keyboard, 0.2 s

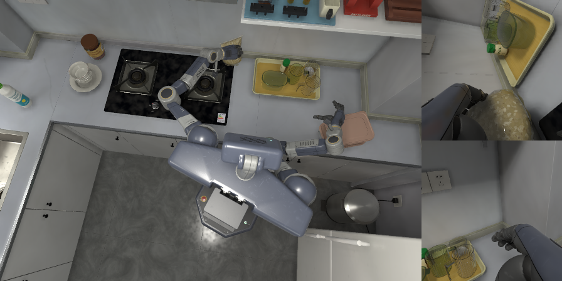R 529 1160 514, -27 68 68, 81 -22 54, 96, tips 15 -11 124, 21 104 125, 4 104 125, -13 104 122, -28 103 103. L 78 1251 911, 5 76 64, -100 5 1, 88, tips 18 4 125, 20 -100 126, 4 -98 125, -13 -99 121, -28 -95 107. Base. Camera 1422, -3 95 30, 100 3 0

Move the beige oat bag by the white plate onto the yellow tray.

R> s1 L> a1 r1 s1 x15 B 23 -48 -5.6
